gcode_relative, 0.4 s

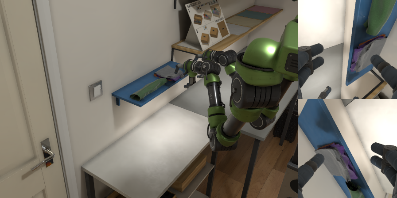R 601 -312 397, 63 -6 -78, -72 32 -61, 75, tips 0 -47 146, 12 45 147, -12 45 147. L 596 -150 397, 59 -24 -77, 80 3 60, 75, tips 0 47 146, 12 -46 147, -12 -46 146. Camera -189 1071 1093, 55 -67 -50, -76 -64 1

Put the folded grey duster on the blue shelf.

T1 G91 G1 X-15.8 Y-4.5 Z-1.9 A-1.5 B-0.3 C-0.8 S89.7
T1 M100 (thumb) 0.0 -5.6 0.1
T1 M100 (index) 0.0 5.5 0.1
T1 M100 (middle) 0.0 5.5 0.1
T2 G91 G1 X-17.2 Y17.2 Z-1.3 A0.7 B-0.9 C0.0 S90.1
T2 M100 (thumb) 0.0 5.7 0.1
T2 M100 (index) 0.0 -5.5 0.1
T2 M100 (middle) 0.0 -5.7 0.1
